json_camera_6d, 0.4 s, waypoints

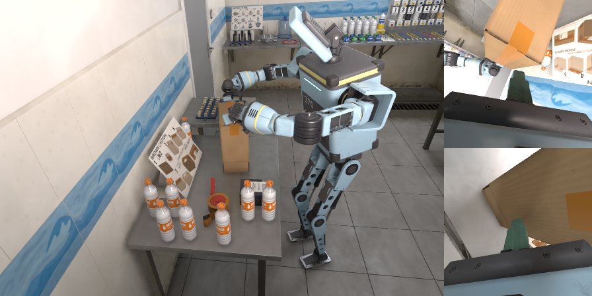R 50 -192 1807, 8 99 -14, -19 -13 -97, 0. L 48 -145 1400, -10 1 99, -92 37 -10, 0. Base. Camera 1044, -7 -83 -56
{"right": {"position": [0.050, -0.192, 1.807], "rotation": [0.980, -0.100, -0.173, -0.185, -0.128, -0.974], "gripper": 0.000}, "left": {"position": [0.048, -0.145, 1.400], "rotation": [0.372, 0.928, 0.031, -0.923, 0.374, -0.096], "gripper": 0.000}, "base": [0.000, 0.000, 0.000]}

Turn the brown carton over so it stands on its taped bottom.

{"right": {"position": [0.050, -0.193, 1.807], "rotation": [0.980, -0.099, -0.174, -0.186, -0.124, -0.975], "gripper": 0.000}, "left": {"position": [0.057, -0.098, 1.436], "rotation": [0.786, 0.618, -0.020, -0.617, 0.780, -0.107], "gripper": 0.000}, "base": [0.000, 0.000, 0.000]}
